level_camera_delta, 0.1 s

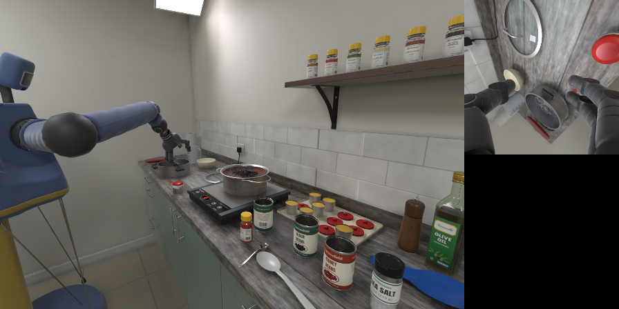R -304 268 1201, 22 74 63, -63 60 -49, 88, tips 0 -56 176, 15 55 178, -15 55 178. Base. Camera 468, -1 22 98, 100 3 0

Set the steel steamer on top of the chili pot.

R464511549491481495501t500500500i500500500m500500500 B500500500
